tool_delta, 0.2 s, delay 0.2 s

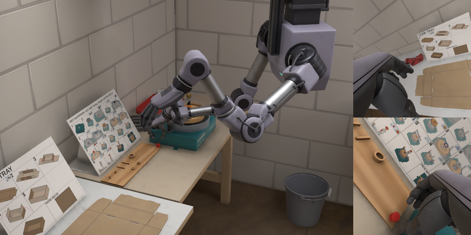R -110 1127 2154, 5 98 20, -98 0 21, 30, tips 15 24 124, 23 70 125, 5 70 125, -11 40 66, -27 38 60. L -51 675 1378, 0 100 0, 99 0 11, 96, tips 15 12 123, 26 -105 124, 5 -106 125, -16 -106 122, -40 -102 103. Base. Camera 1202, -1 43 90, 100 1 0

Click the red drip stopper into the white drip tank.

R503500519500500500501t500500500i500500500m500500500r500500500l500500500 Lt500500500 B500500500
